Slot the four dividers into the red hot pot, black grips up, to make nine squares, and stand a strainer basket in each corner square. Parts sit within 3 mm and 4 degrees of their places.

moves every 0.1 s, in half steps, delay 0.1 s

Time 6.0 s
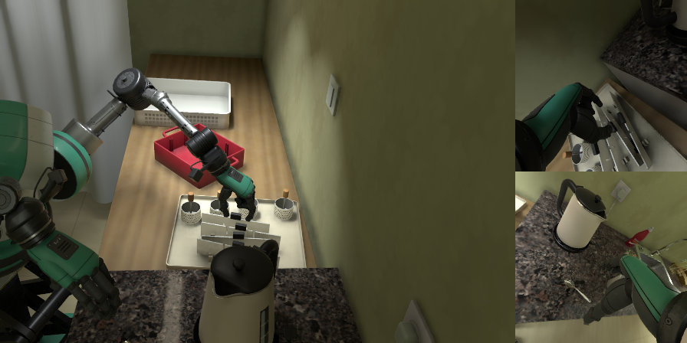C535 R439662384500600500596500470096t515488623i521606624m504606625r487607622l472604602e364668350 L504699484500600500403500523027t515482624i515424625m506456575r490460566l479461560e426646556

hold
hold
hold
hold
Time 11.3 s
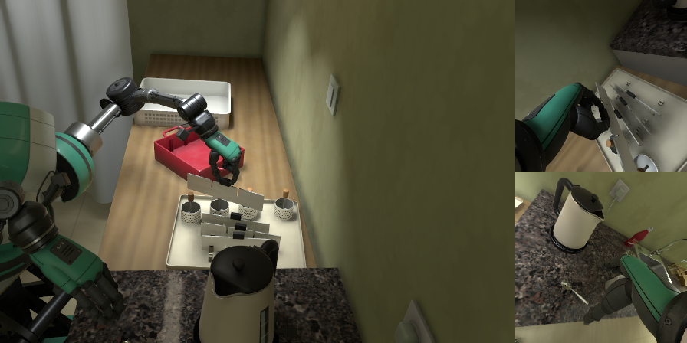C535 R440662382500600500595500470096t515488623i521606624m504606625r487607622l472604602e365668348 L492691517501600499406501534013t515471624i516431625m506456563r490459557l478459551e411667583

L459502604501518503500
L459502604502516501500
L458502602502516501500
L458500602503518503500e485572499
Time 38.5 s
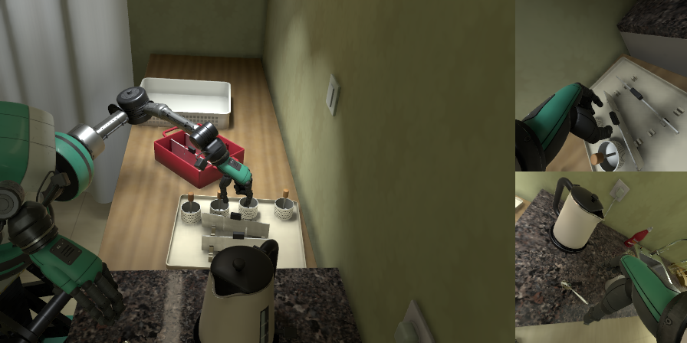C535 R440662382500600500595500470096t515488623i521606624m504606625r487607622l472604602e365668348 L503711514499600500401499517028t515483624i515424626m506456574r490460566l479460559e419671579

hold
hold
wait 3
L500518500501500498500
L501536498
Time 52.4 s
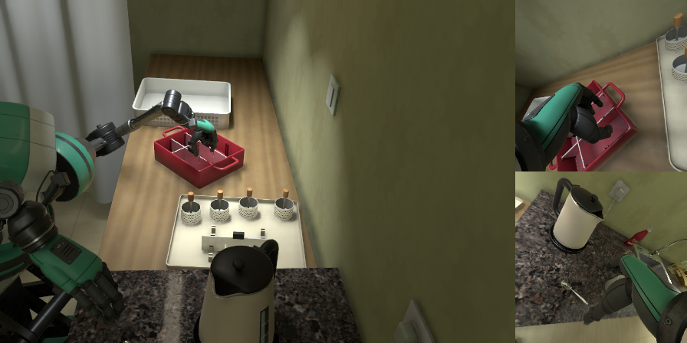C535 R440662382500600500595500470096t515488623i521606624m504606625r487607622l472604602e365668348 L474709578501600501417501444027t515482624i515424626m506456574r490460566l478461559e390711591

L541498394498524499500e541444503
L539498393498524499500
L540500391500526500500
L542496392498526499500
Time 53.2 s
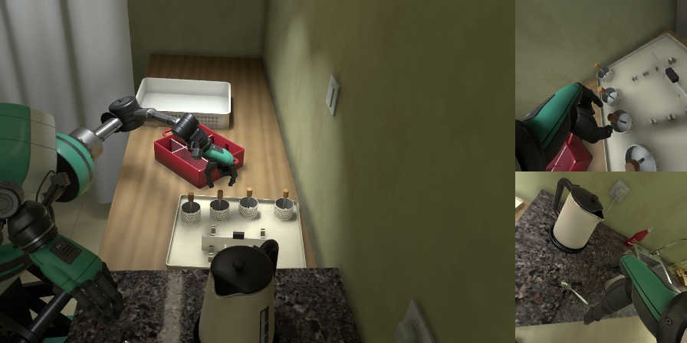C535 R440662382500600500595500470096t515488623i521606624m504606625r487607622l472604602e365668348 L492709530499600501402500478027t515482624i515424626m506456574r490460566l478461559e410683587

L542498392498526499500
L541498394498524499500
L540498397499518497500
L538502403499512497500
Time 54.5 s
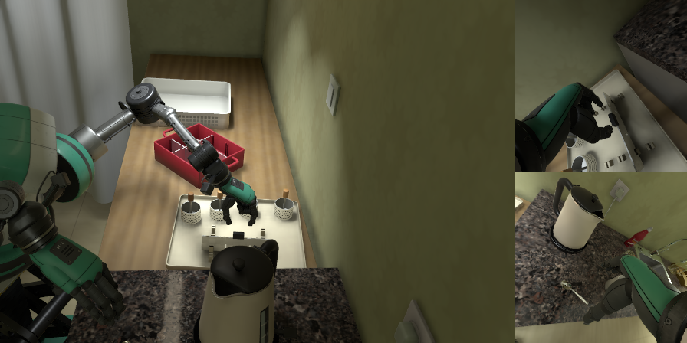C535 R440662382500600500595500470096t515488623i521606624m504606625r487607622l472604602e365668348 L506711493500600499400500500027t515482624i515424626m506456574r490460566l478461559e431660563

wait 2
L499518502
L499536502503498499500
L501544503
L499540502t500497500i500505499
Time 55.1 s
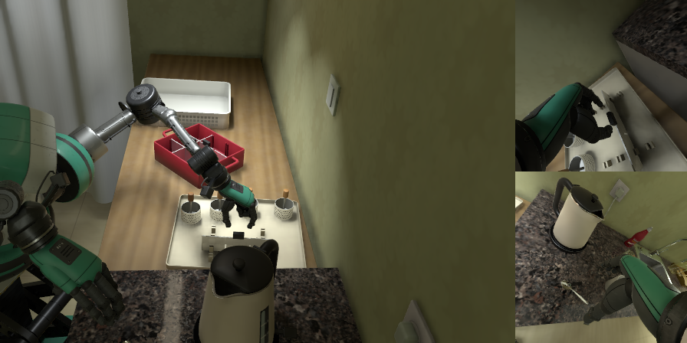C535 R440662382500600500595500470096t515488623i521606624m504606625r487607622l472604602e365668348 L506714493500600500400500499027t515482624i515424626m506456574r490460566l478461559e432661563

L499532502t500495500i500507499
L500522500
L500512500t500496500i500504500
Lt500497500i500504500
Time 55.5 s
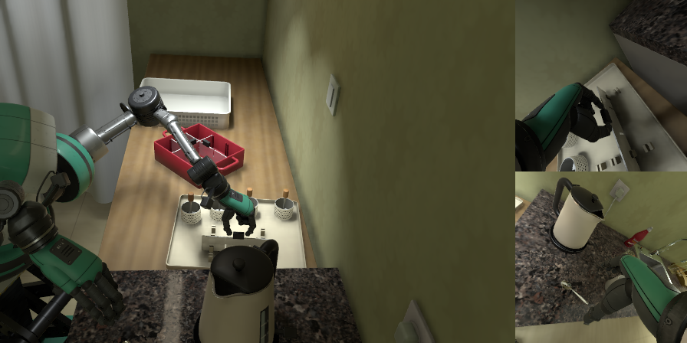C535 R440662382500600500595500470096t515488623i521606624m504606625r487607622l472604602e365668348 L506721493500600501400500499021t515479624i515430625m506456574r490460566l478461559e432663563

Lt500497500
Lt500496500i500504500
Lt500498500i500502500
Lt500494499i501506499m500500498r500500498l501500499
L500496500t500492498i501508498m500500497r500500497l501500497
L500484500m500500497e501504503
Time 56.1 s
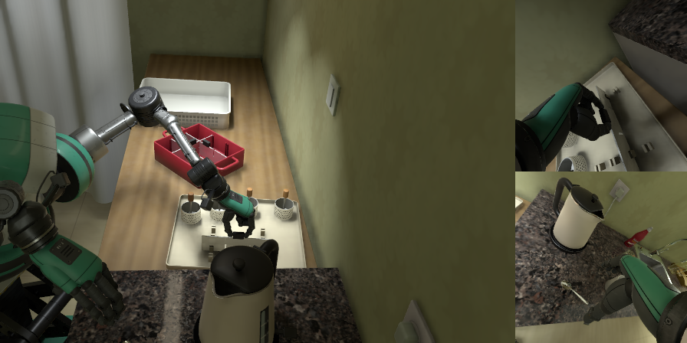C535 R440662382500600500595500470096t515488623i521606624m504606625r487607622l472604602e365668348 L506722493500600501400500499017t515476624i515432626m506456573r490460565l479461559e433663563

L498466499t501491498i501509498m500500497r500500497
L497442501m500500497r500500497l501500498
L497420503m500500497l501499498
L494406517m500500497r500500497l500499498
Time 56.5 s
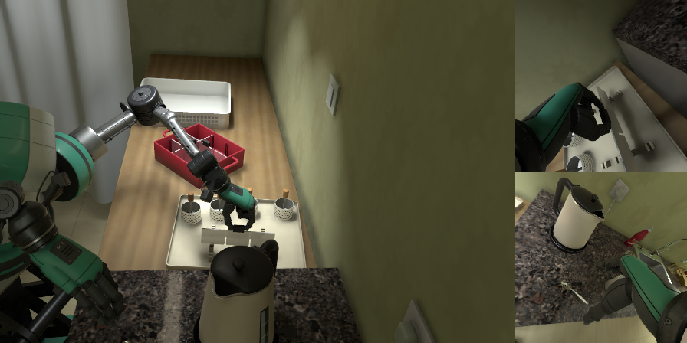C535 R440662382500600500595500470096t515488623i521606624m504606625r487607622l472604602e365668348 L506716493500600501400500499016t515475624i515433625m506456570r490460562l479461556e432662564

L488406536500498500500m500500497l500500498
L479424565500494500500m500500497r500499497l500500498
L471448587500488500500
L468474603500480500500m500500497r500499498l500499498
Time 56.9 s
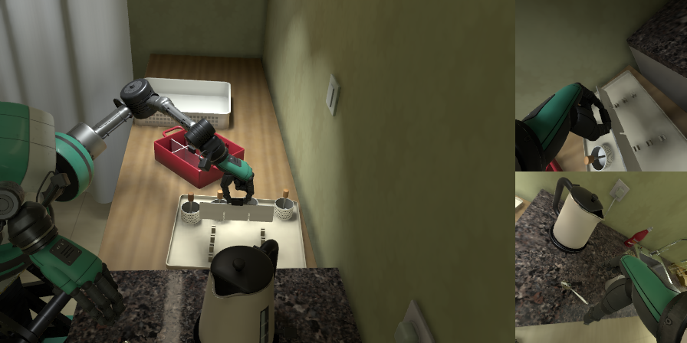C535 R440662382500600500595500470096t515488623i521606624m504606625r487607622l472604602e365668348 L503696503500600500400500496016t516475624i515433625m506456565r490460559l479460553e427659568

L469490608500474500500e458546556
L466498609499470502500m500499498r499499499l500499499e460554552
L466500609501468503500e462558546
L466500609502466501500e462556540
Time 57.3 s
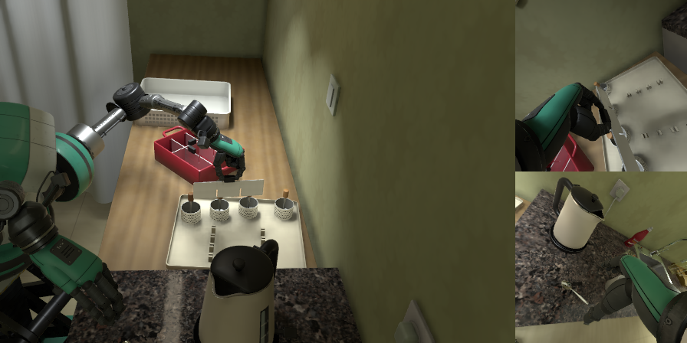C535 R440662382500600500595500470096t515488623i521606624m504606625r487607622l472604602e365668348 L496694525500600499403500478016t516475624i515433625m506456563r490459557l479459551e417668580

L466500609502466501500r500499499l500499500
L466500609502468501500
L468500610502468501500
L468500610502468501500
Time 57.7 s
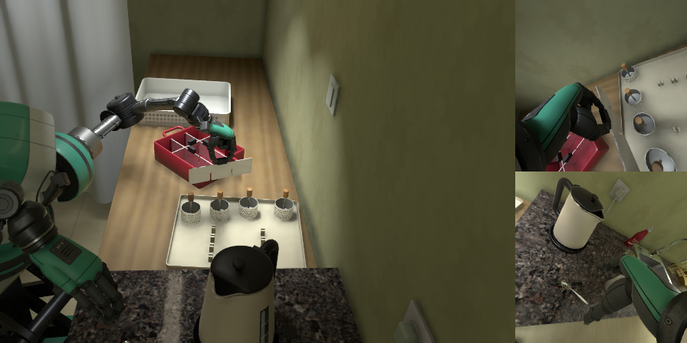C535 R440662382500600500595500470096t515488623i521606624m504606625r487607622l472604602e365668348 L489694548501600500410501456016t516475624i515433625m506455563r490458556l478458551e409680587

L468500610502466501500
L466500609501466503500
L466498609500468500500
L466500609502472501500
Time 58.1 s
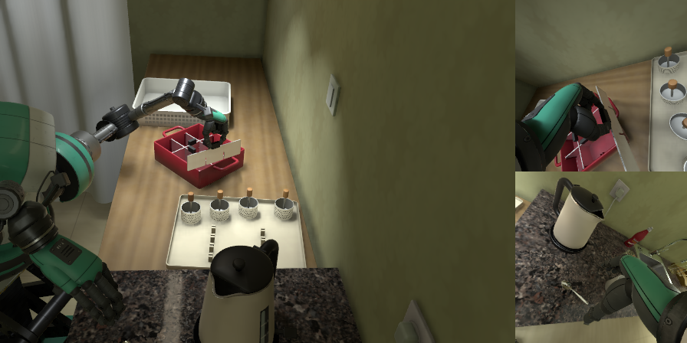C535 R440662382500600500595500470096t515488623i521606624m504606625r487607622l472604602e365668348 L483694570500600500423500436016t516475624i515433625m506455563r490458556l478458551e404692590

L466504609502476501500
L467510605502486501500e474540502
L471514596502494501500
L479520571
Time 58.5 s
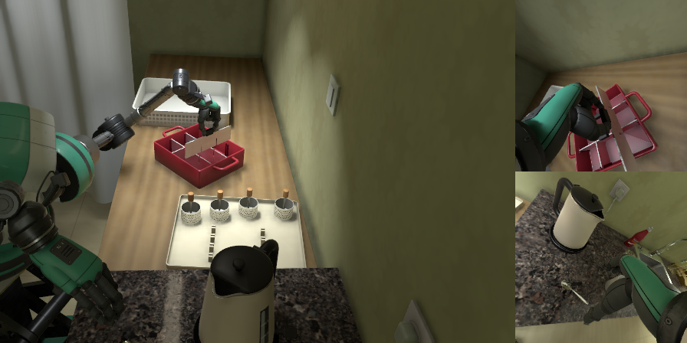C535 R440662382500600500595500470096t515488623i521606624m504606625r487607622l472604602e365668348 L476695592500600499432500427016t516475624i515433625m506455563r490458556l478458551e399702591

L488520542
L496518520
L498512506
L500506500
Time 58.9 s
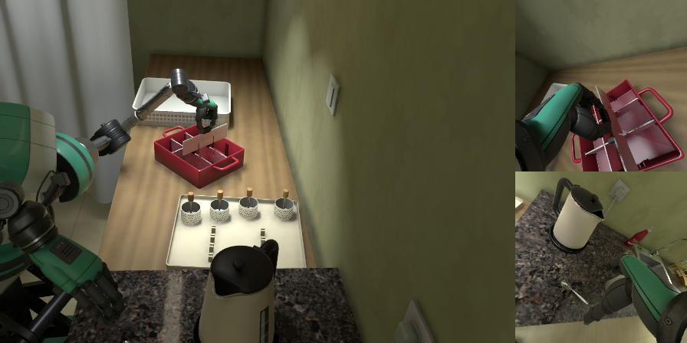C535 R440662382500600500595500470096t515488623i521606624m504606625r487607622l472604602e365668348 L474700601500600500432500427016t516475624i515433625m506455563r490458556l478458551e395708591

L500502500
hold
hold
hold
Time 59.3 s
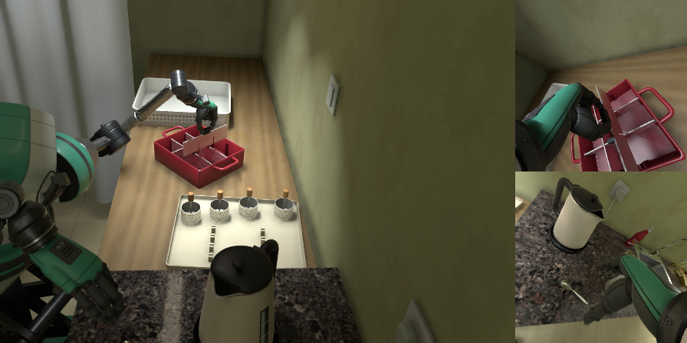C535 R440662382500600500595500470096t515488623i521606624m504606625r487607622l472604602e365668348 L474700601500600500432500426016t516475624i515433625m506455563r490458556l478458551e395709591

hold
hold
hold
hold
L500500500
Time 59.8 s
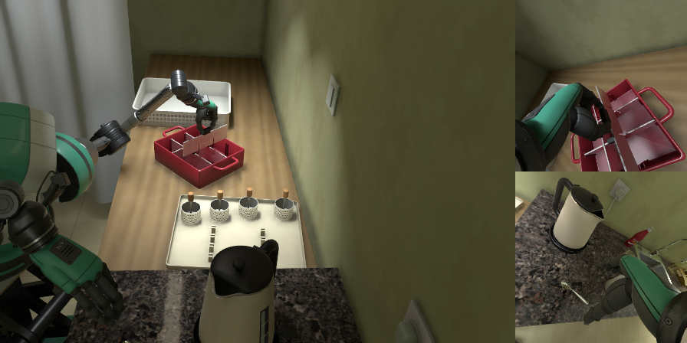C535 R440662382500600500595500470096t515488623i521606624m504606625r487607622l472604602e365668348 L474700601500600500432500426016t516475624i515433625m506455563r490458556l478458551e395709591

L502506501
L504510501502500501500
L504510499
L503508499
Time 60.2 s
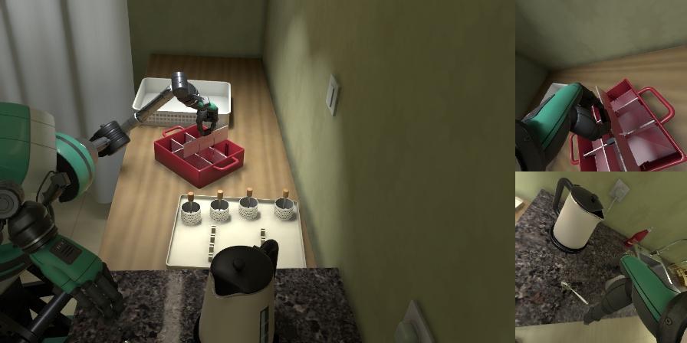C535 R440662382500600500595500470096t515488623i521606624m504606625r487607622l472604602e365668348 L475702601500600501432501426016t516475624i515433625m506455563r490458556l478458551e395709590

L500508500
L498510499
L500510500
L500510500
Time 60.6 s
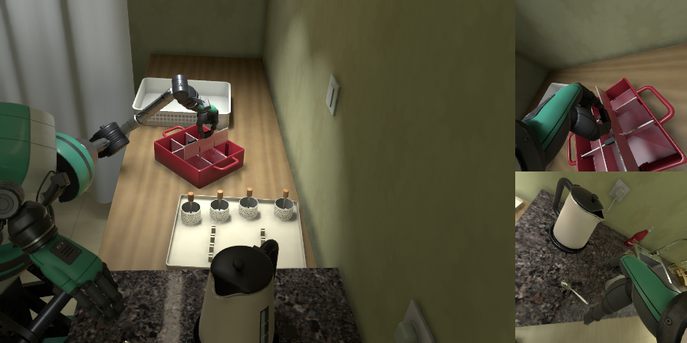C535 R440662382500600500595500470096t515488623i521606624m504606625r487607622l472604602e365668348 L475704600500600501432501426016t516475624i515433625m506455563r490458556l478458551e394710590

L499510502
L497510501
L498510499
L500510500
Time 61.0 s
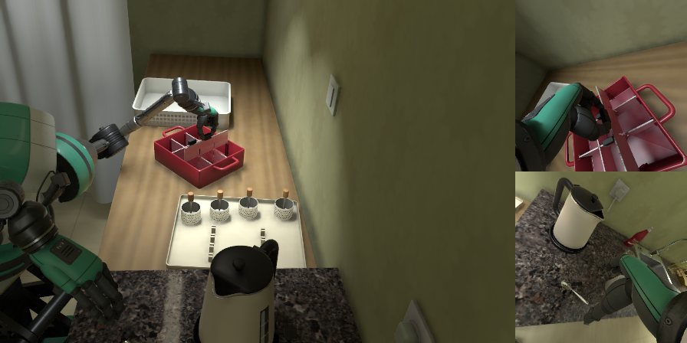C535 R440662382500600500595500470096t515488623i521606624m504606625r487607622l472604602e365668348 L475706601500600501432501426016t516475624i515433625m506455563r490458556l478458551e393712590

L500510500
L500508500
L501508498
hold
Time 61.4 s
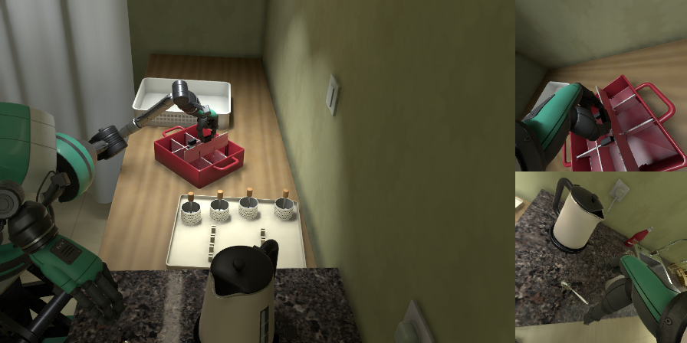C535 R440662382500600500595500470096t515488623i521606624m504606625r487607622l472604602e365668348 L475708601500600501432501426016t516475624i515433625m506455563r490458556l478458551e392713590

hold
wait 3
L497496501
hold
hold
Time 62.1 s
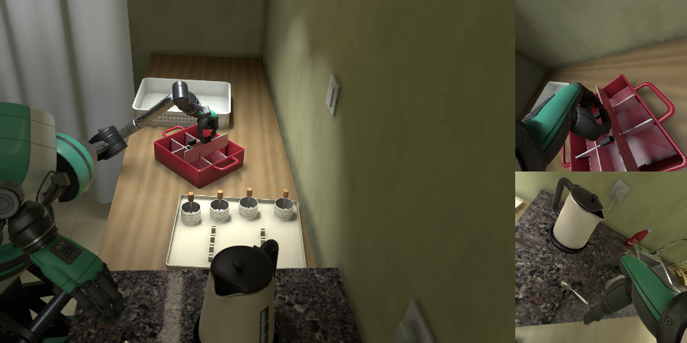C535 R440662382500600500595500470096t515488623i521606624m504606625r487607622l472604602e365668348 L475709601500600501432501426016t516475624i515433625m506455563r490458556l478458551e392714590

hold
L500512500
L500524500
L498534499
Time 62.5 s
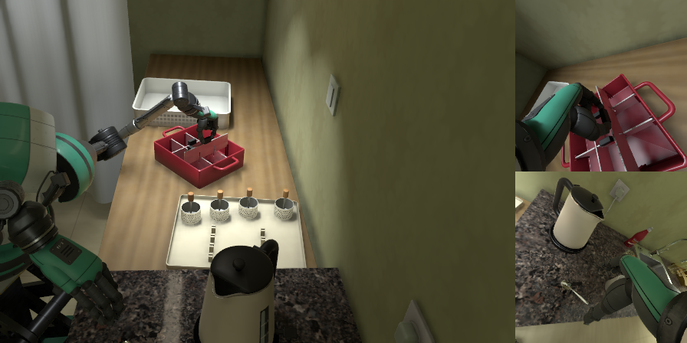C535 R440662382500600500595500470096t515488623i521606624m504606625r487607622l472604602e365668348 L475711601500600501432501426016t516475624i515433625m506455563r490458556l478458551e392714590

L498534499501500498500
L498536499
L497534501
L499524502498498499500
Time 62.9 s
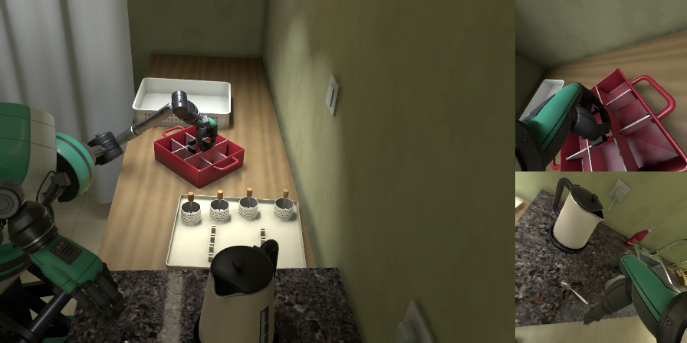C535 R440662382500600500595500470096t515488623i521606624m504606625r487607622l472604602e365668348 L474717601501600501432501426016t516475624i515433625m506455563r490458556l478458551e389719588

L500514500
L500506500
hold
hold
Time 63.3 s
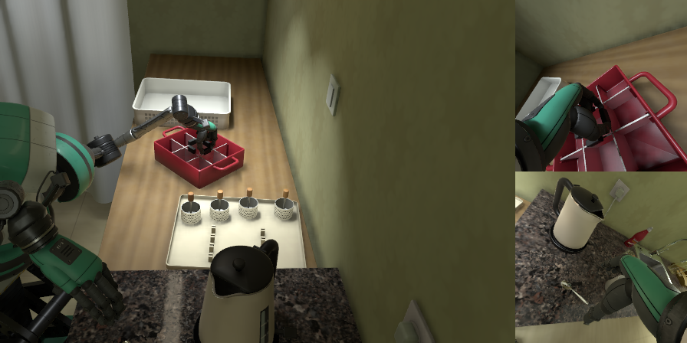C535 R440662382500600500595500470096t515488623i521606624m504606625r487607622l472604602e365668348 L474721601501600501433501426016t515475624i515433625m506455563r490458556l478458551e388721588

Lt500496499i500505499
Lt500499500i500501500
Lt500501500i500499500
Lt500501500i500498500
Lt500502500i500498500
Lt500503500i500497500
Lt500506500i500494500m500501504r500500503l501502502
Lt500504500m500501506r500501504l500501503
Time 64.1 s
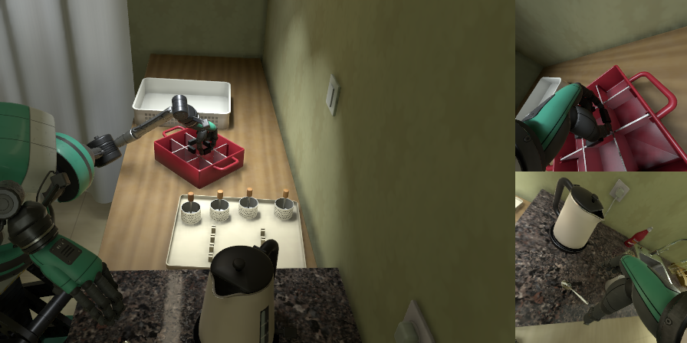C535 R440662382500600500595500470096t515488623i521606624m504606625r487607622l472604602e365668348 L474721601501600501433501426022t515479624i515429626m506455563r490458556l478458551e388721588

Li500496500m500500506r500503505l501502506
Lt500501500m500500506r500501505
Lm500500506r500501504l500500503
Lr500499503l500500502
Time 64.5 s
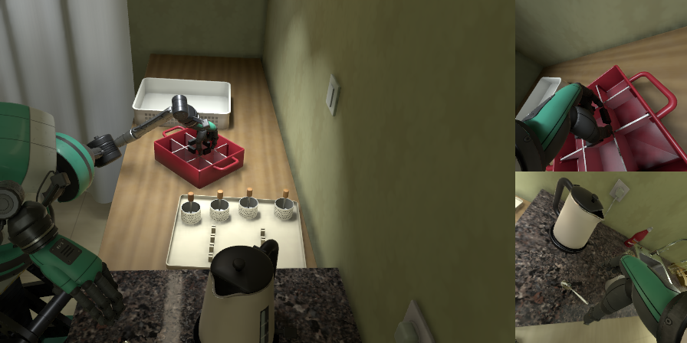C535 R440662382500600500595500470096t515488623i521606624m504606625r487607622l472604602e365668348 L474721601501600501433501426027t515482624i515424626m506456570r490460562l479460557e388721588

L500488500r500500502l500500502
L498470499r500500502
L502450488500502500500t500495500i500505500l500501501e516472509
L507438466500506500500e523460512
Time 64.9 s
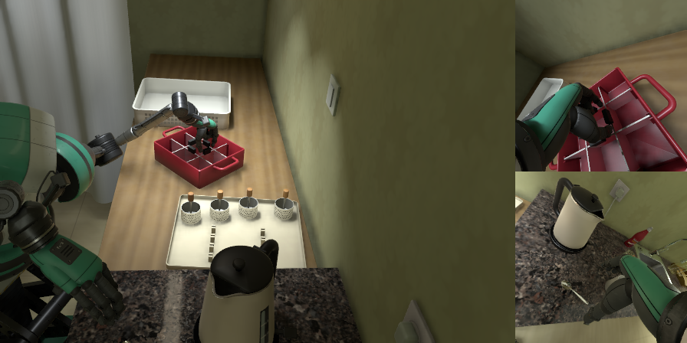C535 R440662382500600500595500470096t515488623i521606624m504606625r487607622l472604602e365668348 L474717601501600500433501426027t515482624i515424626m506456574r490460565l479460559e389720588

L514444439500514500500t500495500i500505500
L521466412500524500500i500503500
L524484394500530500500t500493499i500508499m500500498r500500498l501499498
L526494389500534500500t500499500i500502500m500500501r500500501l501500500
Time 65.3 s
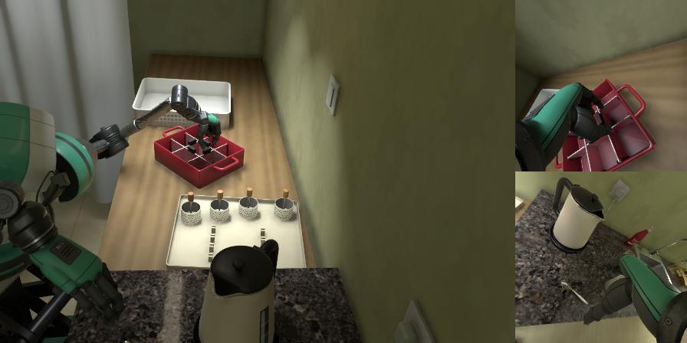C535 R440662382500600500595500470096t515488623i521606624m504606625r487607622l472604602e365668348 L478708586501600501424501435019t515477624i515430626m506456574r490460566l478461559e394712590

L527498387500534500500i500499500r500500501
L527500387499534502500
L527500387497534501500
L527500387498534499500
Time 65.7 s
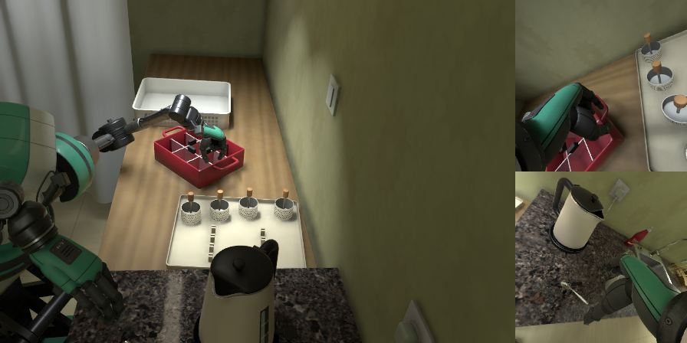C535 R440662382500600500595500470096t515488623i521606624m504606625r487607622l472604602e365668348 L482707566500600501412501452017t515476624i515431625m506456574r490460566l479461559e399705590

L528500389498532499500
L527502393498526499500
L522504408498518499500
L516506434
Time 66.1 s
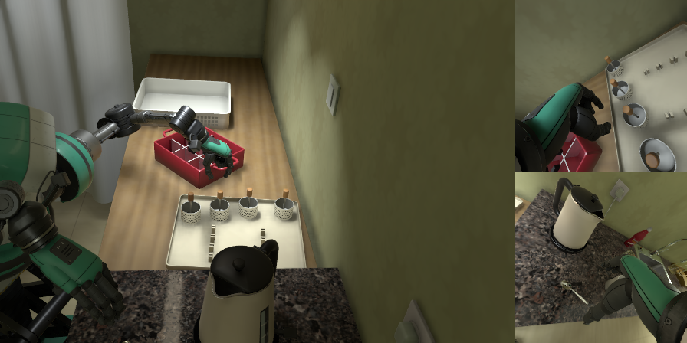C535 R440662382500600500595500470096t515488623i521606624m504606625r487607622l472604602e365668348 L488708540500600501403500474018t515476624i515430625m506456575r490460566l479461559e406690590

L509506459
L505506478
L503506491
hold
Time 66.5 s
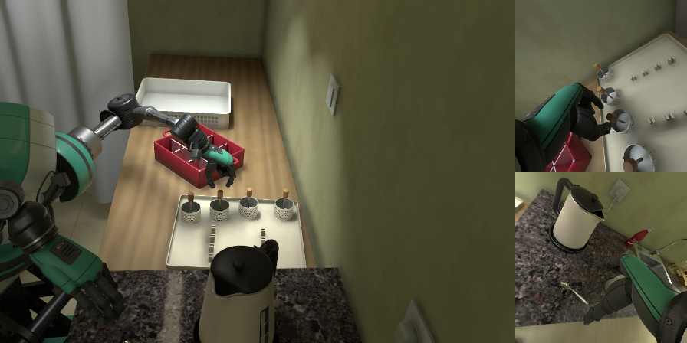C535 R440662382500600500595500470096t515488623i521606624m504606625r487607622l472604602e365668348 L490709532500600501403500476018t515476624i515430625m506456575r490460566l479461559e409681587

hold
hold
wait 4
L501510498500502500500
L501522498
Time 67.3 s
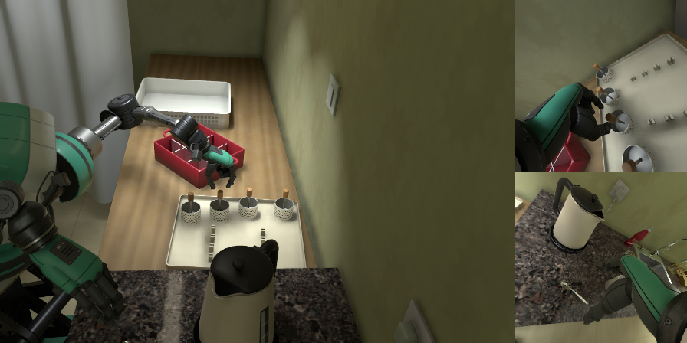C535 R440662382500600500595500470096t515488623i521606624m504606625r487607622l472604602e365668348 L490709532500600500403500476018t515476624i515430625m506456575r490460566l479461559e410681587

L500528500
L500524500t500498500i500503500
L500518500t500495500i500505500
L500514500
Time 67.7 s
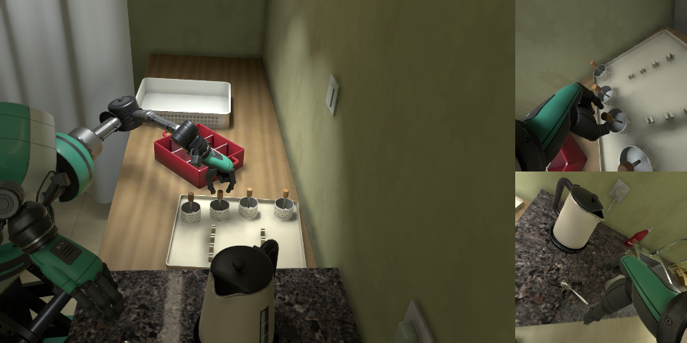C535 R440662382500600500595500470096t515488623i521606624m504606625r487607622l472604602e365668348 L491714532500600500403500477018t515476624i515431626m506456575r490460566l479461559e409683588

L500508500t500496500i500505500
Lt500496500i500505500
Lt500496500i500505500
Lt500496500i500506500
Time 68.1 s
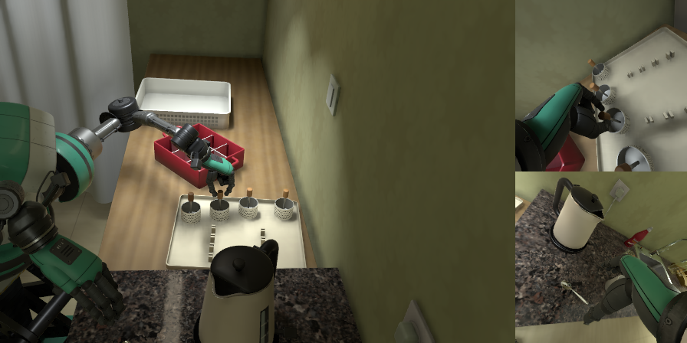C535 R440662382500600500595500470096t515488623i521606624m504606625r487607622l472604602e365668348 L491716532500600500403500477009t515470624i516437626m506456575r490460566l479461559e409684588

Lt500501500i500502500
Lt500496499i501505498m500500499r500500499
L500498500t501491497i502509496m500500497r500500497l500500498
L500486500t501488496i502511496
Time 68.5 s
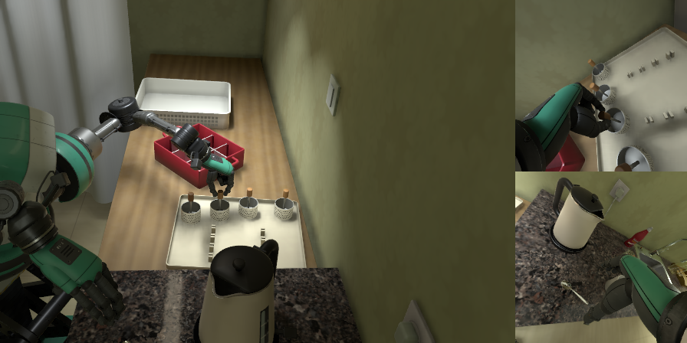C535 R440662382500600500595500470096t515488623i521606624m504606625r487607622l472604602e365668348 L491716532500600500403500477007t515470625i516440626m506456575r490460566l479461559e409684588

L498466499i501510497m500500497r500500497l501500497
L497438501m500500497r500500497
L496416505m500500497r500500497l501499497
L492404523m500500497r500500497
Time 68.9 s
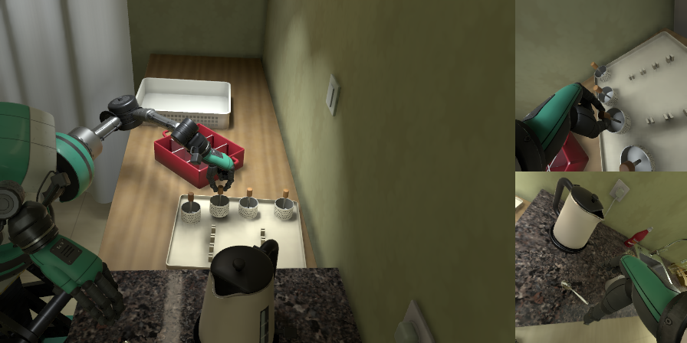C535 R440662382500600500595500470096t515488623i521606624m504606625r487607622l472604602e365668348 L491710532500600500403500477005t515468624i516440625m506456571r490460562l479461556e410681587

L488406544499500502500
L480428573m500500497r500499497l500500498
L475454595
L473480609
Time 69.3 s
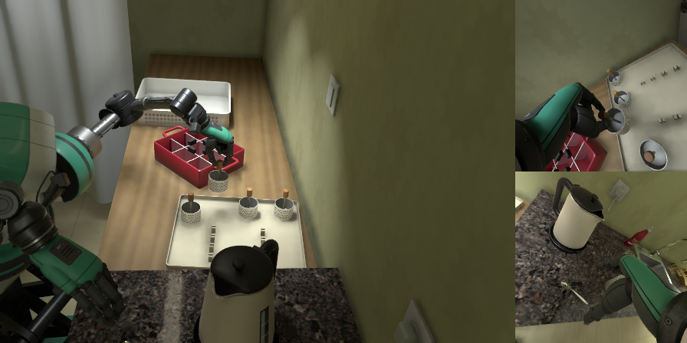C535 R440662382500600500595500470096t515488623i521606624m504606625r487607622l472604602e365668348 L488692540500600500403500477005t515468624i516440625m507456568r490460560l479460554e408680588

L471494613m500500497r499499498l500499498e477580511
L469502614e475574506
L469502614
L469500614m500499498r500499499l500499499
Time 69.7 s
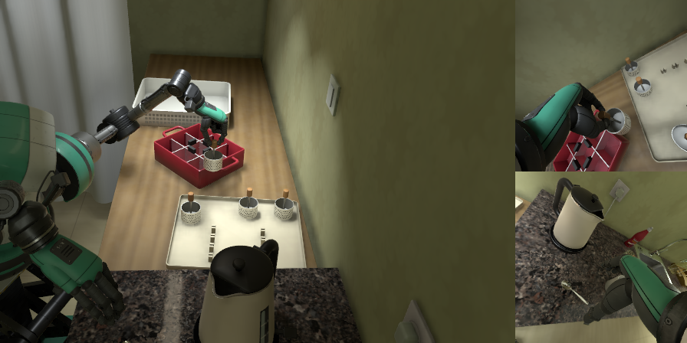C535 R440662382500600500595500470096t515488623i521606624m504606625r487607622l472604602e365668348 L483689563500600499403500477005t515468624i516440625m507456564r490459557l479459552e403696590

L471500613
L471500613
L471500615
L469500614
